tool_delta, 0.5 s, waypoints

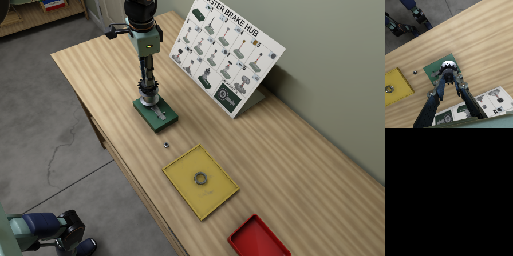R -98 556 549, 0 100 0, -45 0 89, 25. Base. Camera 1573, 7 84 54, 100 -8 0

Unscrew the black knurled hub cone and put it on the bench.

R500500494500500437475 B500500500
